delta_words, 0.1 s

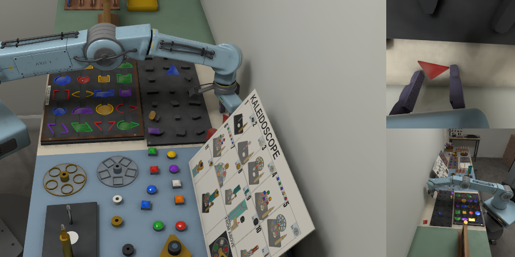R 163 855 1021, 8 100 4, -43 0 90, 46. Base. Camera 1672, 6 68 73, 100 -8 0

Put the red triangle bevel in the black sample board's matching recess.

R down 4
